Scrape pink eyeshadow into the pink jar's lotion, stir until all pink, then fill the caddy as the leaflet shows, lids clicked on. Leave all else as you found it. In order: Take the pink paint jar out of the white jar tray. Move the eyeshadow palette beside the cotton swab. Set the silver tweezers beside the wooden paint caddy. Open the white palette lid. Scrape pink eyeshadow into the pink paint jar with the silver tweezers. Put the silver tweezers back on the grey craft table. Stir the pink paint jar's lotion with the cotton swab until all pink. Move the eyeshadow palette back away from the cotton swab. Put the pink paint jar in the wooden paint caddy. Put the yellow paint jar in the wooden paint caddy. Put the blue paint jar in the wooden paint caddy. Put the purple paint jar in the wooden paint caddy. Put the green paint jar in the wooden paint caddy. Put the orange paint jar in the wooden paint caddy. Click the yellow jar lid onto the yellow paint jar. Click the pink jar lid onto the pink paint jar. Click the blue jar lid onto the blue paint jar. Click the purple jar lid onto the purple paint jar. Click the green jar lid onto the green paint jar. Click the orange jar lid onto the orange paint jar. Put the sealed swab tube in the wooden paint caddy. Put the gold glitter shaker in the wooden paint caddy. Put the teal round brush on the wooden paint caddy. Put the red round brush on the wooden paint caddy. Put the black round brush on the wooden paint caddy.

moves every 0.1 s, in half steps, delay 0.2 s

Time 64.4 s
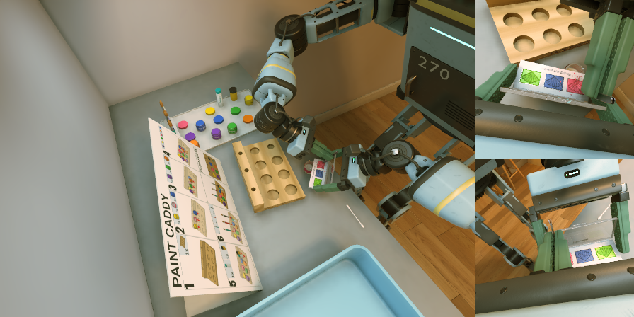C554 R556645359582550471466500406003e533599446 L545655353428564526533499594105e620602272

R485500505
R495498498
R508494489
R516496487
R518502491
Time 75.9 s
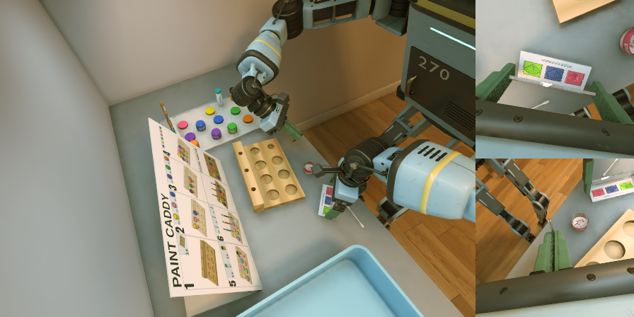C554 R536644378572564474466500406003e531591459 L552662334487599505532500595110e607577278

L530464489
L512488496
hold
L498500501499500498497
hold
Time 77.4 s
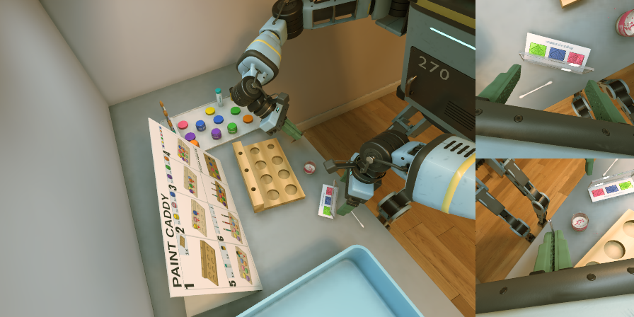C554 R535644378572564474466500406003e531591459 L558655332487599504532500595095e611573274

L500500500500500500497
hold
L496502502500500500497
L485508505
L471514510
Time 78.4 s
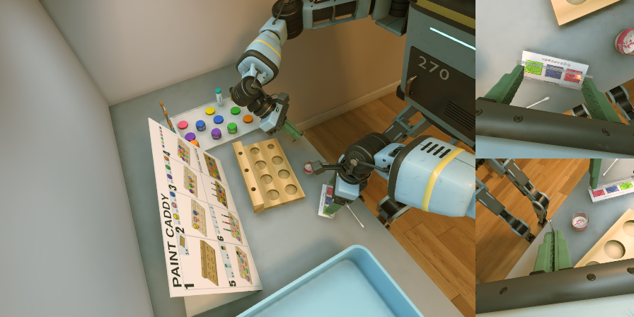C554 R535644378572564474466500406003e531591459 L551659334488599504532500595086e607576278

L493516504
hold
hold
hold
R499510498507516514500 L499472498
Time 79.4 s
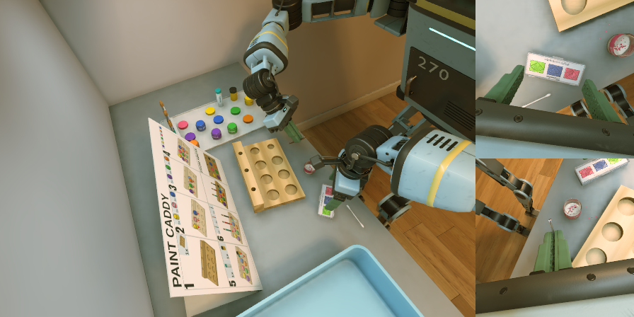C554 R535648378552579467446501416003e532587466 L551650332487599504532500595086e607572277

R500522504523538524500 L548416453
R500518504525540523500e497478495 L544420458e565458465
R502518504527540522500e494464470 L529452474
R502520504530540519500
R501518506532540515500 L499500498
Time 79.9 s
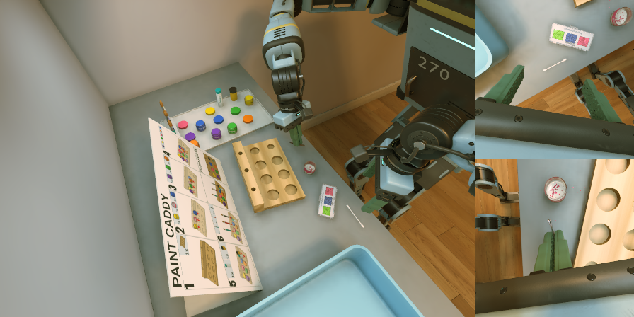C554 R536654379519594473419500442003e531578467 L563628320486599504532500595086e625560266

R504518507531540513500
R506516508533540512500
R509518509534536510500
R506524508533522508500
R506530508530508507500
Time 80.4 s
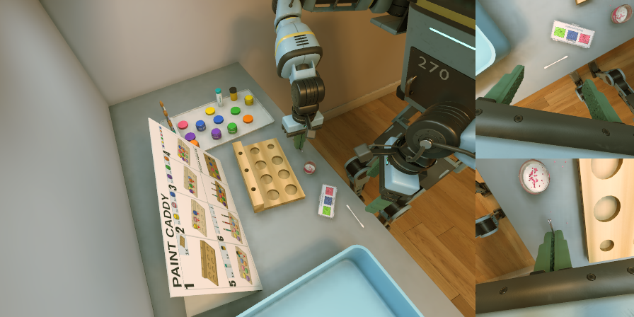C554 R537659381500600500403500475003e530571452 L564627320487599504532500595086e626559265

R504530504520502504500
R501526502e502508481
R498518501
R500512500
R502508499
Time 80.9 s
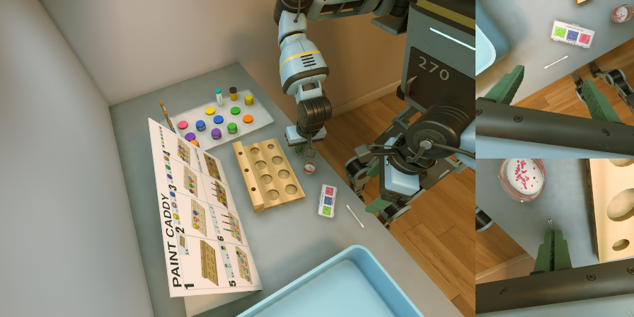C554 R538666382497598518402500482003e530573439 L564627320487599504532500595086e626559265

hold
hold
R502502499499500498532
R502500499
hold
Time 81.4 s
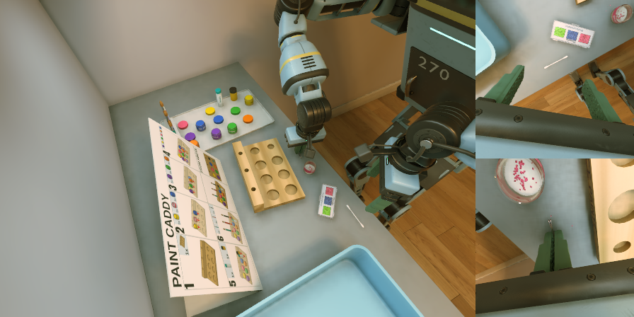C554 R538667382496598518402500482003e530573438 L564627320487599504532500595086e626559265

hold
hold
hold
hold
hold
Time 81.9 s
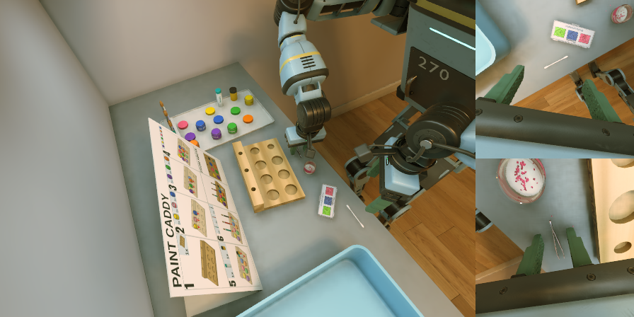C554 R538667382497598517402500482035e530574438 L564627320487599504532500595086e626559265

R500476500
R500454500498500501500
R500462500488500499500
R501482502478498496500
R498490501470498495500
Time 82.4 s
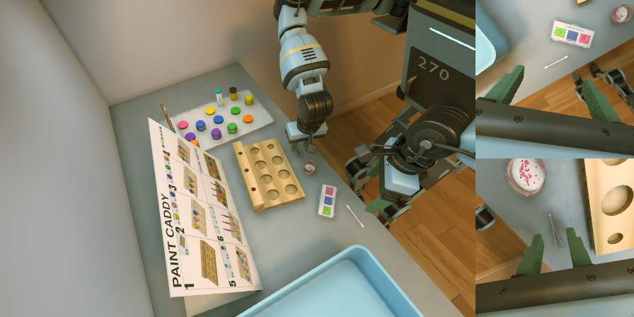C554 R538661382497599516402499482035e530571440 L564627320487599504532500595086e626559265

R498490501469500496500
R501490502470500495500
R500490500470500493500
R498490501470500493500
R499490503473500496500e510508555
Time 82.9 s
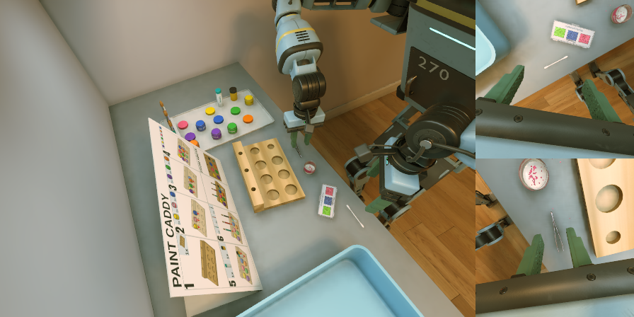C554 R538657382501599489402499481035e530571457 L564627320487599504532500595086e626559265

R500494500483500497500e506500530
hold
hold
hold
R499522503502498499500
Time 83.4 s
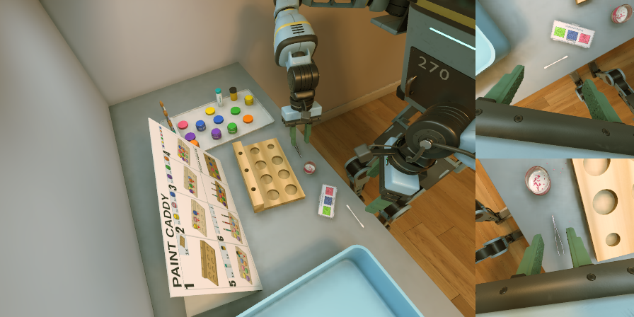C554 R538656382505596473402500481035e532573468 L564627320487599504532500595086e626559265

R500544504
R499546503
R500536500
R500524500
R500516500
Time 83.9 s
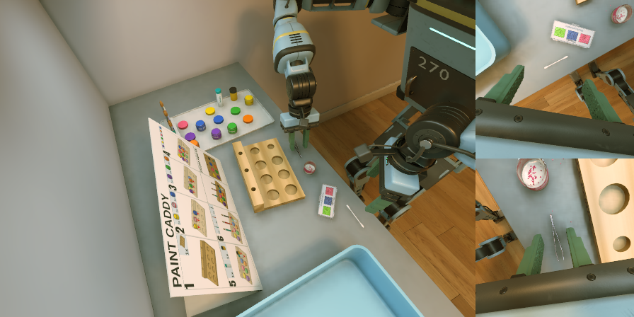C554 R538664382505596473402500481035e531577467 L564627320487599504532500595086e626559265

hold
hold
R500502500500500500478
R500500500500500500466
hold
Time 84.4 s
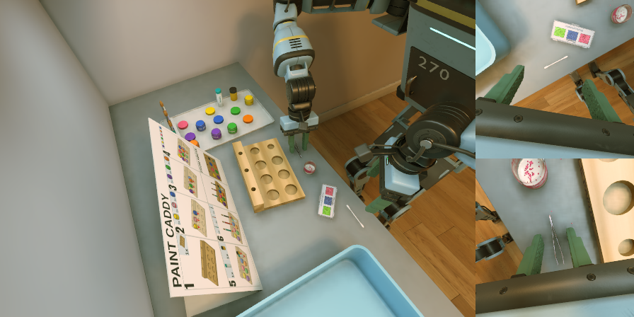C554 R538666382505596473402500481035e531579466 L564627320487599504532500595086e626558265

hold
hold
hold
hold
R500480500
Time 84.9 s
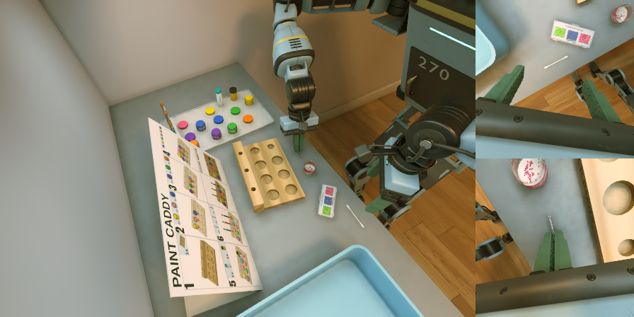C554 R538666382505596473402500481003e531579466 L564627320487599504532500595086e626559265

R496460506500504500500
R479456539500526500500e512472550
R463462577499550498500e525474586
R454472595499560498500e535488597
R451480598500562500500e541494596
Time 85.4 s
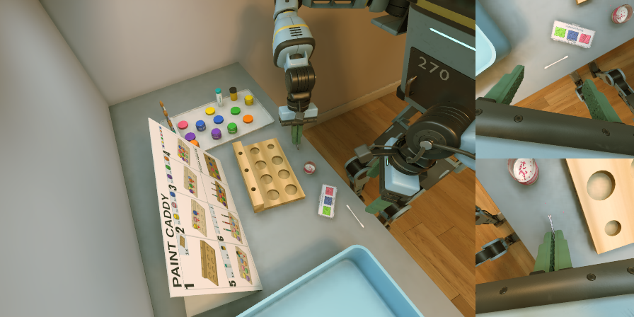C554 R535659388502596473400500494003e532575471 L564627320487599504532500595086e626559265

R452490600500564500500e545500585
R452496600500564500500e547502581
R451498603502562499500e548508570
R452500605502562499500e550512564
R451498603501562502500e548504556
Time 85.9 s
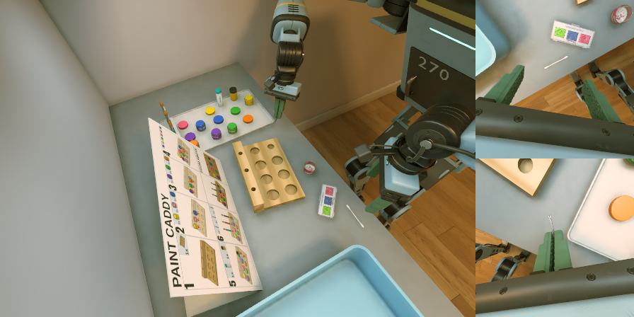C554 R521655415486596476414501552003e544573497 L564628320488599504532500595086e626559265

R454504604503562501500
R451498603501562502500
R452500605500562500500
R454500604500562500500
R455500603500564500500
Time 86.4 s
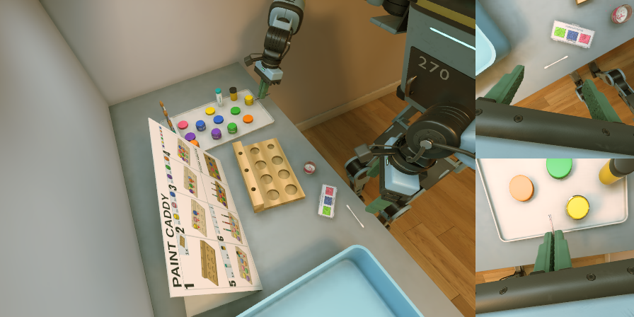C554 R508655444475596488458500591003e557576512 L564627320487599504532500595086e626558265

R455500603502564499500
R455500603502562499500
R456500605501562502500
R456500605501562502500
R456498605501562502500
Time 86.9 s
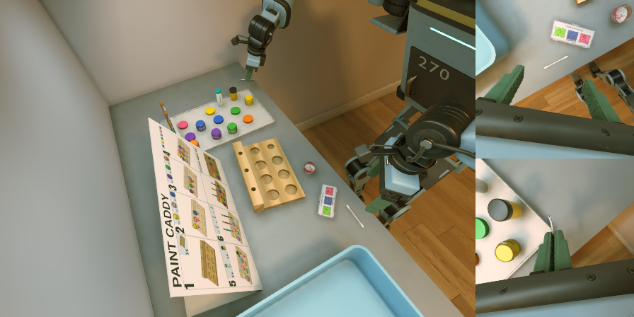C554 R495655472474596505518500598003e564577518 L564627320487599504532500595086e626558265

R458504599500558500500e486494494
R464532581502536499500
R471554559
R488554533
R498534510
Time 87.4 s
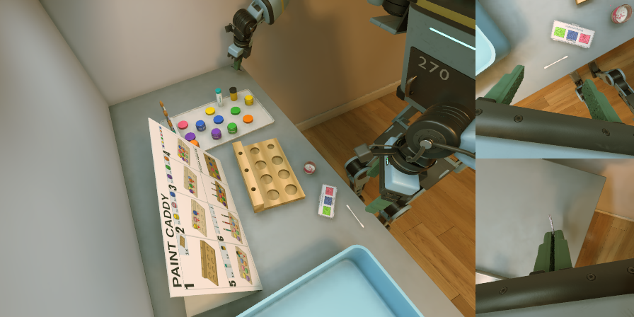C554 R484659498479596517560499580003e563577516 L564627320487599504532500595086e626559265

R502520499
R501514497
R499508498
hold
hold
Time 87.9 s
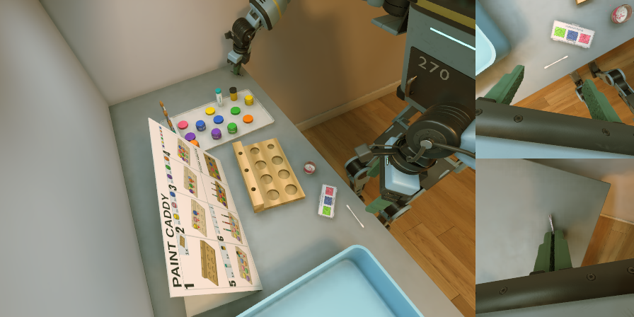C554 R483667500478596517560499580003e560579514 L564627320487599504532500595086e626559265

R500502500500500500531
R500500500
hold
hold
hold
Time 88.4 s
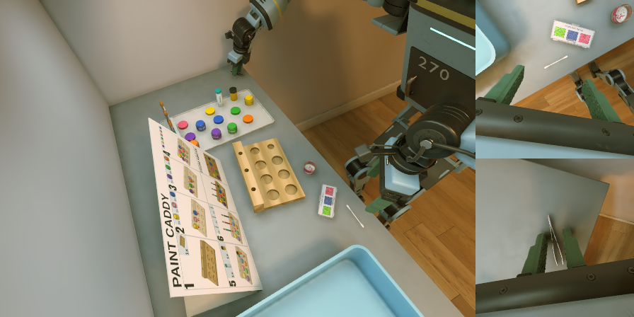C554 R483667501478596517560499580031e560579514 L564627320487599504532500595086e626559265

hold
hold
hold
R500476500 L504512498500472496482
R500454500 L507524496499444489463
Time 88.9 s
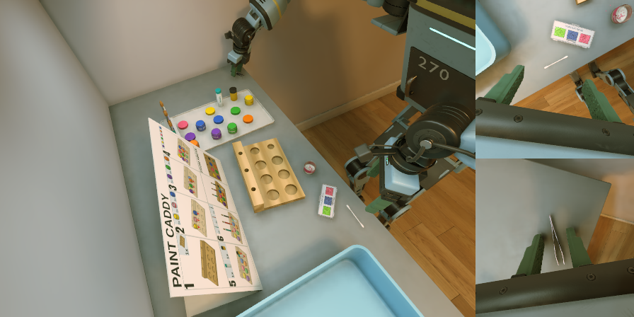C554 R483667500478596517559499580034e560579514 L564627320487599504532500595086e626559265

R500466500 L509528496499434485500e481502512
R500490500 L512528496499434485463e481500512
L510528497502434486500e486506507
L511530499504434487500e487512506
L509528500506434486500e494514501
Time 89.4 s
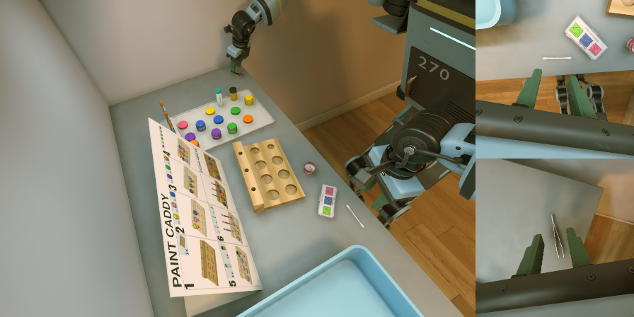C554 R483660500478596517559499580034e562578516 L566633319497600500480500598031e622559267

L509526500507434487500e496516500
L507528501508434489500e504520494
L507528501511434490500e507520492
L505526502512434492500
L507528501512434492500
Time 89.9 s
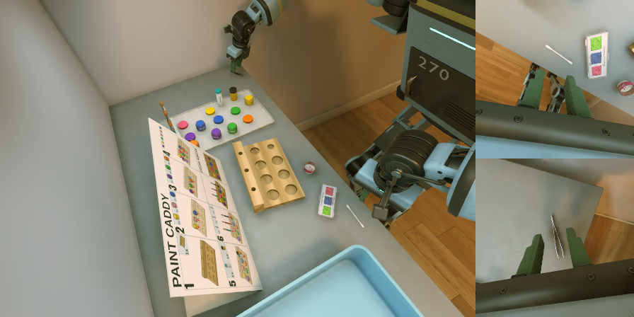C554 R483660500478596517559499580034e562578516 L568641319507599509426499567030e621564267

L504526500513434494500
L504526503513436496500e527516482
L504528503514434497500e528514484
L503526501513434500500e533518481
L500526500514434502500e537518479
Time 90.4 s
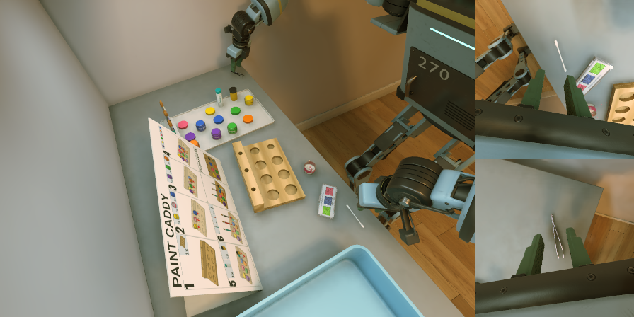C554 R483660500478596517559499580034e562578516 L570649320502597524401500511030e626569263

L500524500513438503500e532514484
L500514500508462503500e519508493
hold
hold
hold
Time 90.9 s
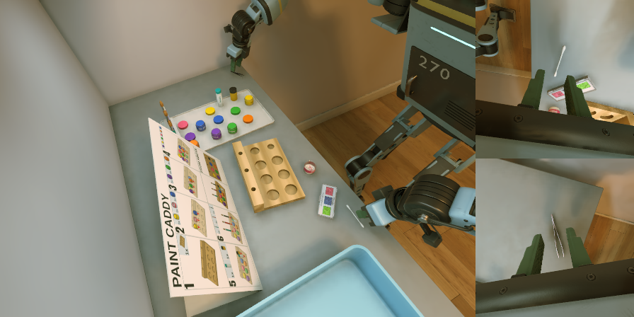C554 R483660500478596517559499580034e562577516 L570654320487594532407500463030e634573259

L495508498
L489518496499502498500
L490528498
L496532500
L500534500
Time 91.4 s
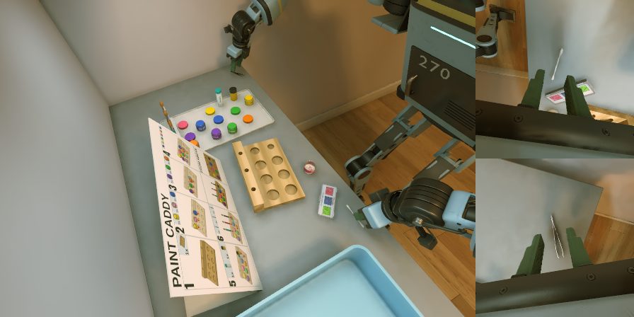C554 R483660500478596517559499580034e562577516 L568657319488594532407500464030e633574260

L502534499
L500524500
L500516500
hold
hold
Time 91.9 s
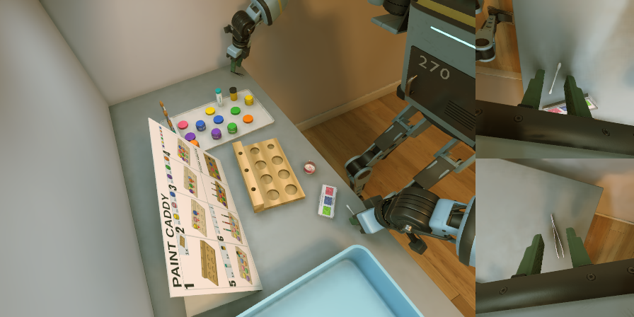C554 R483660500478596517559499580034e562577516 L568665319488594532407501464030e631579261

hold
L500504500
L500508500
hold
L500508500500500500500
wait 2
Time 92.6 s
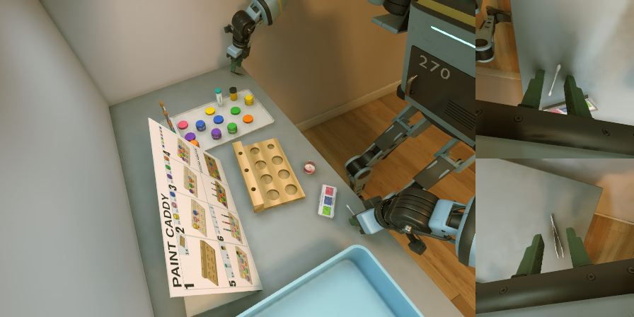C554 R483660501478596517559499580034e562577516 L568666319487594532407500464030e631579261

L500504500500500500482
L500500500500500500470
hold
hold
L500498500
Le497490499
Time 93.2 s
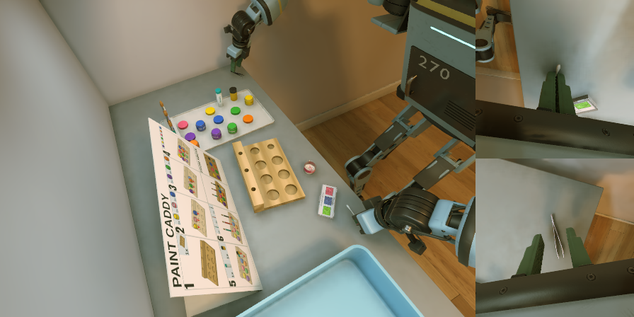C554 R483660500478596517559499580034e562577516 L568666319487594532407500464001e631579261

hold
hold
hold
hold
R514496466513474494500 L500482500
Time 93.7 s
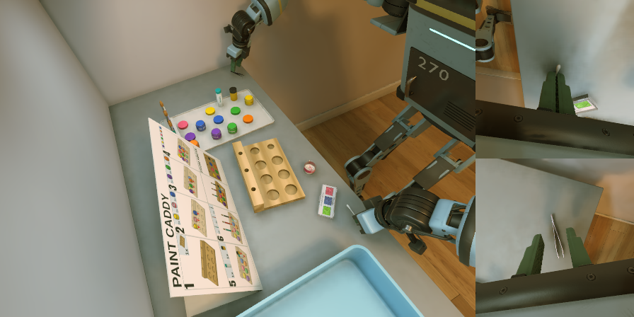C554 R483660500478596517559499580034e562578516 L568665319487594532407500464001e630578261

R529490432525446487500 L499464503497504499500
R534486416529438483500e478488482 L502468517487522496500
R533488419530440480500e465486471 L504482534473544491500
R531490419530438476500e460484464 L500486540465554493500
R534490420529440470500 L499488538464554496500
